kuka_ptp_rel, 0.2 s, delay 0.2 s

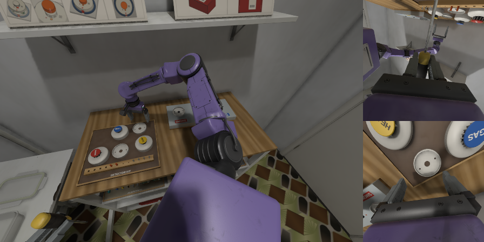R joints 123 51 33 85 -43 -76 110, 545 -393 93, -1 0 -100, 95 33 -1, 94. L joints 79 74 76 122 14 -47 -103, 396 81 193, 1 -100 -6, 100 1 0, 29. Torso joints 804. Base. Head -62 49. Camera 87 -68 647, 30 -58 -76, -89 -46 0

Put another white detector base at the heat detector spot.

R: PTP_REL {A1 -0.50, A2 0.15, A3 0.87, A4 -0.16, A5 -0.37, A6 -0.49, A7 0.45}
L: PTP_REL {A1 0.13, A2 0.12, A3 0.03, A4 0.04, A5 0.01, A6 -0.11, A7 0.21}
L: GRIP(0.0)
SET_torso({t1 -1.2})
